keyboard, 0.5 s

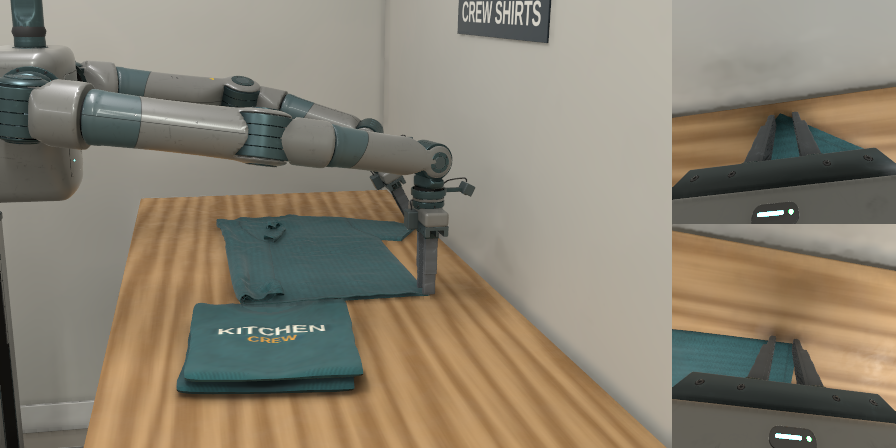R 184 549 1597, 0 100 0, 18 0 -98, 31. L 201 545 2103, 46 88 8, 18 0 -98, 31. Base. Camera 564, 0 26 97, 100 0 0

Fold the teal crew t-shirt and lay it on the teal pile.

R> a2 w5 x17 L> a3 f1 s2 x18
